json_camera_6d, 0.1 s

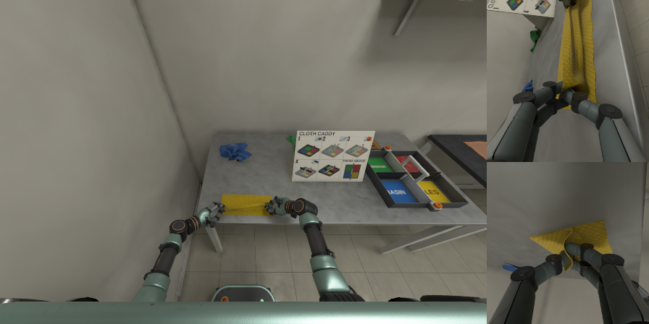R 133 222 841, -47 16 87, -50 76 -41, 0, tips 0 -4 143, 12 5 145, -12 4 145. L -106 236 825, 67 -20 72, 0 96 27, 0, tips 0 1 142, 12 -5 146, -12 -3 145. Base. Head 0 49. Camera 1610, 0 -66 -75
{"right": {"position": [0.133, 0.222, 0.841], "rotation": [0.725, 0.631, 0.275, -0.504, 0.759, -0.413], "gripper": 0.000, "thumb": [0.000, -0.004, 0.143], "index": [0.012, 0.005, 0.145], "middle": [-0.012, 0.004, 0.145]}, "left": {"position": [-0.106, 0.236, 0.825], "rotation": [0.744, 0.180, -0.644, 0.001, 0.963, 0.270], "gripper": 0.000, "thumb": [0.000, 0.001, 0.142], "index": [0.012, -0.005, 0.146], "middle": [-0.012, -0.003, 0.145]}, "base": [0.000, 0.000, 0.000], "head": [0.000, 0.849]}

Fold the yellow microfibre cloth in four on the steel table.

{"right": {"position": [0.134, 0.228, 0.842], "rotation": [0.724, 0.634, 0.272, -0.509, 0.756, -0.411], "gripper": 0.000, "thumb": [0.000, 0.010, 0.135], "index": [0.012, -0.006, 0.139], "middle": [-0.012, -0.006, 0.139]}, "left": {"position": [-0.108, 0.242, 0.825], "rotation": [0.743, 0.189, -0.642, 0.001, 0.959, 0.284], "gripper": 0.000, "thumb": [0.000, -0.013, 0.134], "index": [0.012, 0.008, 0.139], "middle": [-0.012, 0.009, 0.139]}, "base": [0.000, 0.000, 0.000], "head": [0.000, 0.849]}
